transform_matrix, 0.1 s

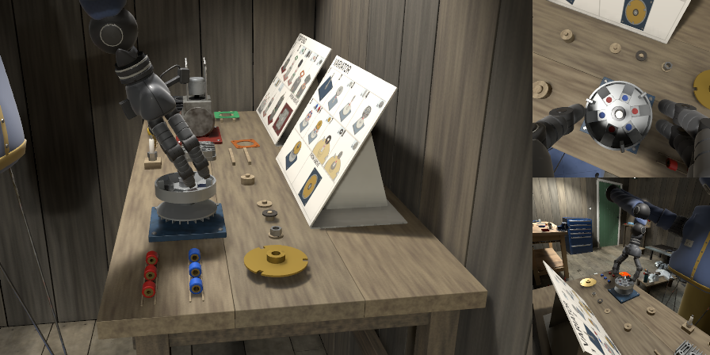R 584 -69 127, 34 21 -92, 53 -85 0, 101, tips 0 -62 176, 15 61 178, -15 61 178. Base. Camera 827 -1050 456, -9 94 -34, 100 9 0
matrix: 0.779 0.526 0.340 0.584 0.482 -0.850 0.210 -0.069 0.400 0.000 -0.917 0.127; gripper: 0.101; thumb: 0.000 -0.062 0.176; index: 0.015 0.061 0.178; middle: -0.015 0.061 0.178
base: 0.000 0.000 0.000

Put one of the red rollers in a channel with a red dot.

matrix: 0.788 0.519 0.332 0.583 0.476 -0.855 0.207 -0.073 0.391 -0.005 -0.920 0.142; gripper: 0.087; thumb: 0.000 -0.059 0.177; index: 0.015 0.049 0.178; middle: -0.015 0.049 0.178
